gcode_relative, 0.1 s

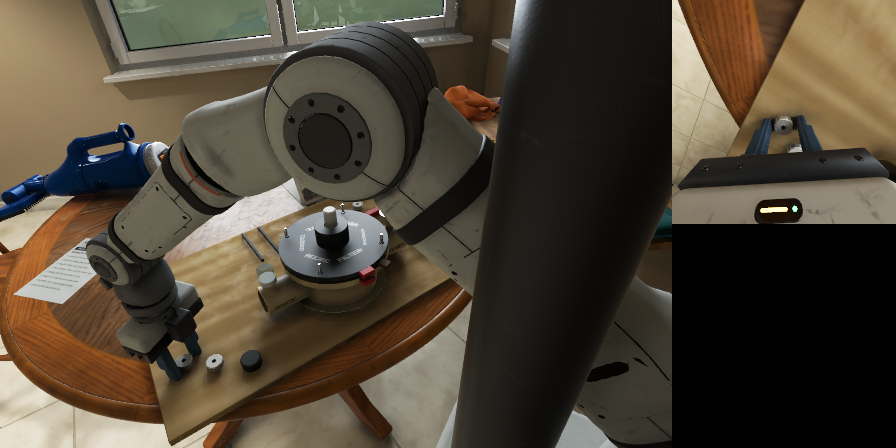R -64 600 25, -1 0 -100, 98 20 -1, 37. Base. Camera -214 145 529, 64 51 -57, 56 -82 -10

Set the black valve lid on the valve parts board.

G91 G1 X0.0 Y0.1 Z6.9 A0.0 B0.0 C-0.5 S36.7
